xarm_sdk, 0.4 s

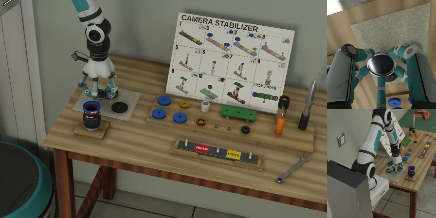R 551 88 859, 0 -1 -100, 85 53 0, 53, tips 0 -34 146, 33 -11 146, 21 28 146, -20 28 146, -32 -11 146. Camera 1318 -1266 2001, -28 74 -61, 92 40 5
arm.set_servo_cartesian([550.9, 88.4, 859.4, -179.8, 0.3, 122.0])
arm.set_gripper_position(286)
arm.move_thumb(0.0, -34.2, 146.1)
arm.move_index(33.1, -10.6, 146.2)
arm.move_middle(21.0, 28.2, 146.1)
arm.move_ring(-20.5, 27.9, 146.3)
arm.move_little(-32.2, -10.6, 146.4)

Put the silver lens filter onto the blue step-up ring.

arm.set_servo_cartesian([562.7, 52.5, 909.1, -179.6, -0.1, 166.4])
arm.set_gripper_position(208)
arm.move_thumb(0.0, -27.1, 144.0)
arm.move_index(21.8, -6.9, 142.1)
arm.move_middle(13.3, 18.9, 142.0)
arm.move_ring(-13.0, 17.9, 142.2)
arm.move_little(-19.6, -6.8, 142.3)
